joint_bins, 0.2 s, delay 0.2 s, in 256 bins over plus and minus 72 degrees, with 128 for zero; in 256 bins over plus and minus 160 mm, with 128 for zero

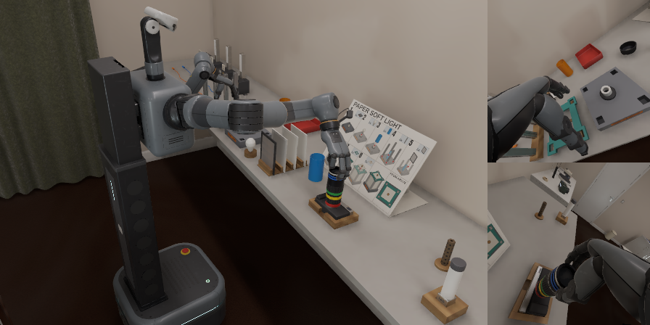R joints 92 109 -102 116 75 -99 133, 439 -550 180, 0 1 -100, -33 -94 -1, 53, tips 16 11 124, 27 80 124, 6 81 124, -14 43 56. L joints 14 21 -11 143 14 -115 29, 458 207 169, 0 0 -100, -100 0 0, 96, tips 17 13 122, 29 -106 123, 6 -107 125, -18 -107 121. Torso joints 592. Base. Camera -453 -1362 902, 47 72 -51, 84 -54 0

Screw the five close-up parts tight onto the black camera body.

132 142 121 133 120 156 87 152 128 128 128 128 128 128 128 128 128 128 129 130 128 128 128 128 128 128 128 255 128 128 128 128 128 128 128 128 128 128 128 128 128 128 128 128
